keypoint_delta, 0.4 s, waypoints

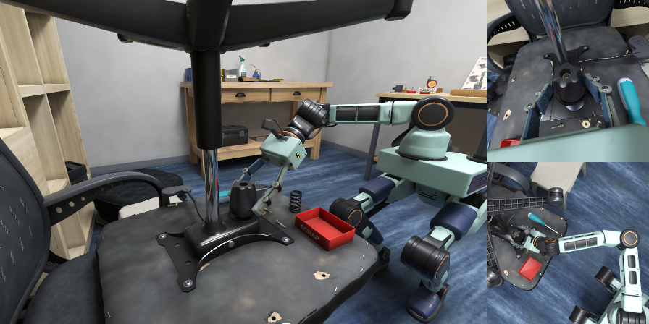R 9 265 492, -60 64 -48, -63 -2 77, 77. Base. Camera 886, 0 33 94, 100 0 0

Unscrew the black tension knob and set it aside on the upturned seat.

R517496454420502565511504606 B500500500
